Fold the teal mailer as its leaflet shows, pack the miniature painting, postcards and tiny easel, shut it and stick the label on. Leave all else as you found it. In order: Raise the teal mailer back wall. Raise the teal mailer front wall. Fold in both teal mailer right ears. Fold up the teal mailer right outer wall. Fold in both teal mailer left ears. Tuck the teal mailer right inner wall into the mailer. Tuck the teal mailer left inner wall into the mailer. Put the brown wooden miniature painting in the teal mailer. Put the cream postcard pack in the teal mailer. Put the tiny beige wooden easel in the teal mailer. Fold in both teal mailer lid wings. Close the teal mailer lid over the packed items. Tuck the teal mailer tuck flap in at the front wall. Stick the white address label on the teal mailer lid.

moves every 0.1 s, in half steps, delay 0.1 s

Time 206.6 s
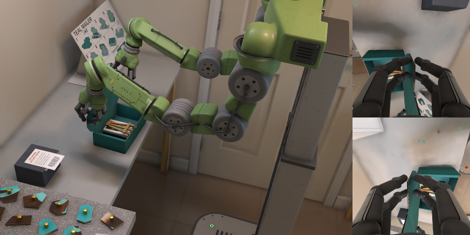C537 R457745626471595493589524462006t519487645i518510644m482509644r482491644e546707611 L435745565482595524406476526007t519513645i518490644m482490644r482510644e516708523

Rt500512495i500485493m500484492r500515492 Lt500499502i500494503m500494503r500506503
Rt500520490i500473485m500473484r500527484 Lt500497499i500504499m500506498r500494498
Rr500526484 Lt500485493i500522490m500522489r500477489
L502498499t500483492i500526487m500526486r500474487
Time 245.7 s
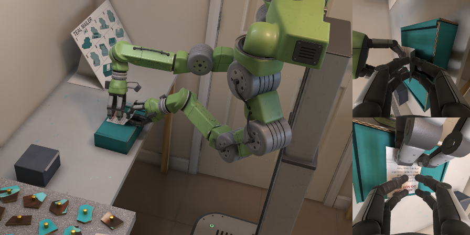C537 R456763593494593464487463408013t519487645i518516646m482516646r482486646e535701606 L472761591421554527552584482002t518508647i518491646m482491646r482508646e560721508

Rt498479505r500487504 L504494499t500507499i500493500m500493500r500506499
L508492499t500503499i500497501m500497501r500502499
Rr500487504 L514488497t500507499i500494501m500494501r500506499
L517484494i500497501m500497501r500503499
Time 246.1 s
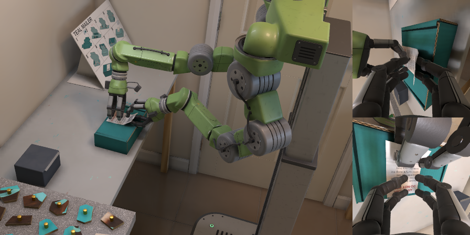C537 R456763593494593464487463408014t518486645i518516646m482516646r482485646e536701606 L473761591420554527551584482016t518517647i518486646m482486646r482516647e560721508

Rr500486504 L519482494t500502498i500497500m500497500r500502498
L520486496m500498500
Rt499481505 Lt500497498r500497497
Rr500485504 L508492499t500494498i500505499m500504499r500492497
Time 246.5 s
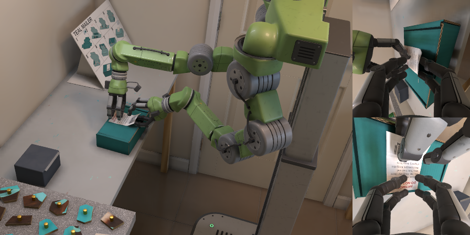C537 R456763593494593464487463408015t518484645i518516646m482516646r482485646e536701606 L475759590420554527551584483025t518523647i518483646m482483646r482524648e561721506

Rt499482506r500485505 Lt500490497i500511496m500511496r500485495
Lt500489497i500517494m500517494r500479493
R506526500497500499500r500484504 Lt500491497r500480492
Rt499484505r500485504 L502500499t500504502i500490503m500490503r500503501
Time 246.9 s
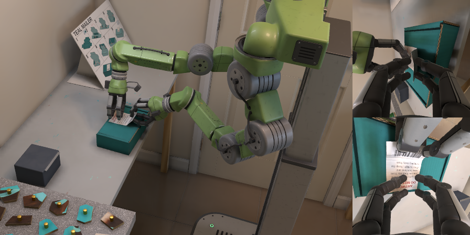C537 R456763593494593463487463408016t518483647i518516646m482516646r482484647e535701606 L476758590420554527551584483000t518511643i518497642m482496642r482508643e561720505

Rr500485504 L496508501
Rt499485504 L494508502m500488504
hold
Rt500485504
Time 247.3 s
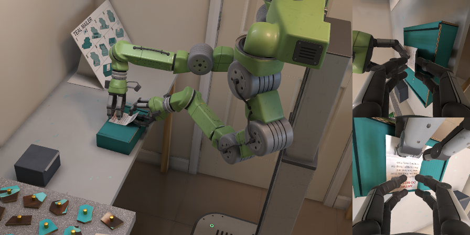C537 R456763593494593463487463408016t518484647i518516646m482516646r482484647e535701606 L476759590420554527551584483018t518518646i518483646m482483646r482517646e561721506

R498502501500500500500t500486503r500485503
hold
Rt500490502
Rt500494501
